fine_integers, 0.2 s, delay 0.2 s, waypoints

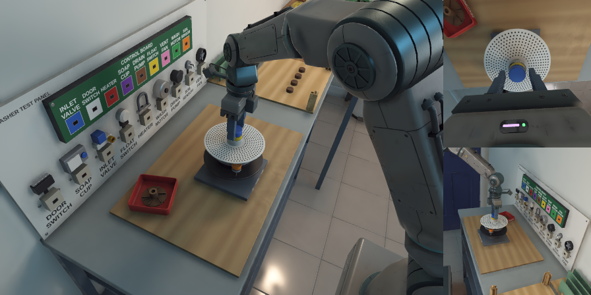R 547 -187 1020, 0 0 -100, 11 -99 0, 51. Base. Camera 275 358 1527, 36 -63 -69, -85 -53 4
54708,-18678,102038,31343,1681,50,5088,0,0,0

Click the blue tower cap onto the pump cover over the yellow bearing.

54237,-18751,105847,31340,1580,40,5789,-28,-2,2
